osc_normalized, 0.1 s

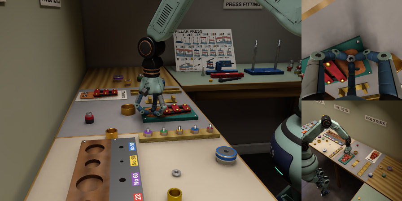R 448 -204 16, 0 -1 -100, 79 -61 0, 21, tips 0 -20 132, 15 9 131, -15 9 131. Base. Camera 336 659 379, 12 -93 -33, -99 -13 0

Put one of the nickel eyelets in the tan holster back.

[0.000, 0.000, 0.000, 0.000, 0.000, 0.000, 0.62, 0.000, 0.002, 0.006, 0.010, 0.008, 0.006, -0.010, 0.006, 0.006, 0.000, 0.000, 0.000]
